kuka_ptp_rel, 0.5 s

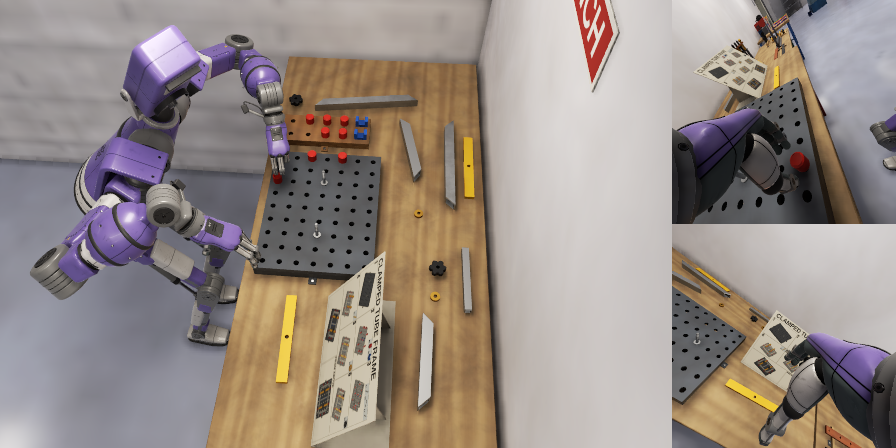R joints 92 108 -27 125 -76 82 -155, 347 -382 367, 0 0 -100, 100 0 0, 96, tips 15 -12 123, 21 106 124, 4 106 125, -13 107 122. L joints 66 63 -47 137 76 -65 -9, 354 112 103, 0 0 -100, -30 95 0, 40, tips 15 -19 125, 24 -74 126, 6 -75 125, -10 -42 59. Torso joints 403. Base. Camera 683 -1081 1529, -7 56 -82, 100 9 -2

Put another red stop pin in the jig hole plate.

R: PTP_REL {A1 -0.02, A2 -0.02, A3 -0.07, A4 -0.08, A5 -0.03, A6 -0.04, A7 -0.07}
L: PTP_REL {A1 -7.44, A2 19.42, A3 6.45, A4 -3.33, A5 6.84, A6 13.88, A7 0.14}
L: GRIP(49.0)
L: SET_ring({ring_x 0.1, ring_y 0.3, ring_z 3.7})
